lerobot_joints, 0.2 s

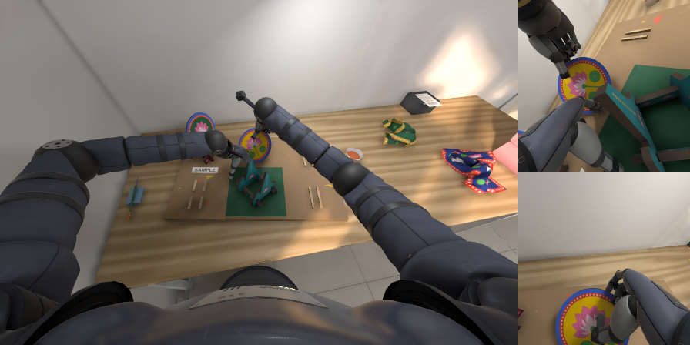R joints 57 5 -54 68 20 -80 85, 683 -1 110, 7 33 -94, 85 -51 -11, 26, tips 16 18 107, 17 74 107, 6 44 74, -10 40 66, -22 39 60. L joints 74 33 -98 95 54 -52 44, 548 76 43, -11 7 -99, -85 50 14, 96, tips 15 12 123, 23 -104 125, 6 -106 125, -10 -40 66, -21 -39 60. Torso joints 715. Camera 121 0 616, 58 0 -82, 0 -100 0
{"right_j1.pos": 57.4, "right_j2.pos": 5.1, "right_j3.pos": -54.4, "right_j4.pos": 67.8, "right_j5.pos": 19.8, "right_j6.pos": -80.1, "right_j7.pos": 84.6, "right_grip.pos": 27, "right_thumb_x.pos": 16.2, "right_thumb_y.pos": 17.9, "right_thumb_z.pos": 106.6, "right_index_x.pos": 16.7, "right_index_y.pos": 74.5, "right_index_z.pos": 106.8, "right_middle_x.pos": 6.4, "right_middle_y.pos": 43.5, "right_middle_z.pos": 74.2, "right_ring_x.pos": -10.0, "right_ring_y.pos": 40.5, "right_ring_z.pos": 65.9, "right_little_x.pos": -21.7, "right_little_y.pos": 39.5, "right_little_z.pos": 59.5, "left_j1.pos": 74.4, "left_j2.pos": 33.2, "left_j3.pos": -98.1, "left_j4.pos": 95.1, "left_j5.pos": 54.4, "left_j6.pos": -52.2, "left_j7.pos": 43.7, "left_grip.pos": 100, "left_thumb_x.pos": 14.8, "left_thumb_y.pos": 12.3, "left_thumb_z.pos": 122.8, "left_index_x.pos": 23.3, "left_index_y.pos": -104.1, "left_index_z.pos": 124.5, "left_middle_x.pos": 5.9, "left_middle_y.pos": -105.8, "left_middle_z.pos": 125.3, "left_ring_x.pos": -9.7, "left_ring_y.pos": -40.2, "left_ring_z.pos": 66.2, "left_little_x.pos": -21.5, "left_little_y.pos": -38.8, "left_little_z.pos": 59.6, "t1.pos": 715.0}

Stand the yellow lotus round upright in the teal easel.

{"right_j1.pos": 57.0, "right_j2.pos": 5.2, "right_j3.pos": -54.8, "right_j4.pos": 69.1, "right_j5.pos": 19.5, "right_j6.pos": -80.7, "right_j7.pos": 84.9, "right_grip.pos": 25, "right_thumb_x.pos": 16.2, "right_thumb_y.pos": 17.9, "right_thumb_z.pos": 106.6, "right_index_x.pos": 17.0, "right_index_y.pos": 70.8, "right_index_z.pos": 106.8, "right_middle_x.pos": 6.4, "right_middle_y.pos": 43.7, "right_middle_z.pos": 73.6, "right_ring_x.pos": -10.0, "right_ring_y.pos": 40.5, "right_ring_z.pos": 66.1, "right_little_x.pos": -21.6, "right_little_y.pos": 39.5, "right_little_z.pos": 59.3, "left_j1.pos": 74.4, "left_j2.pos": 33.0, "left_j3.pos": -98.0, "left_j4.pos": 94.6, "left_j5.pos": 54.7, "left_j6.pos": -51.9, "left_j7.pos": 43.3, "left_grip.pos": 100, "left_thumb_x.pos": 14.7, "left_thumb_y.pos": 12.6, "left_thumb_z.pos": 123.3, "left_index_x.pos": 23.6, "left_index_y.pos": -107.3, "left_index_z.pos": 122.9, "left_middle_x.pos": 6.1, "left_middle_y.pos": -114.2, "left_middle_z.pos": 123.6, "left_ring_x.pos": -9.8, "left_ring_y.pos": -40.1, "left_ring_z.pos": 66.0, "left_little_x.pos": -21.3, "left_little_y.pos": -38.8, "left_little_z.pos": 59.6, "t1.pos": 714.6}
